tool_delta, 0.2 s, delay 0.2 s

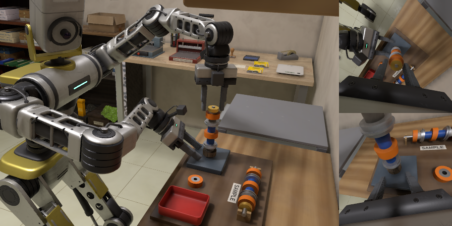R 98 508 838, 78 62 -8, -10 0 -99, 54. L 134 352 833, 1 100 0, 100 -1 3, 42. Base. Camera 554, 1 41 91, 100 -2 0

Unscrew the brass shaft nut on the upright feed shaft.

R492501506500497500500 L500502501501500600500 B500500500
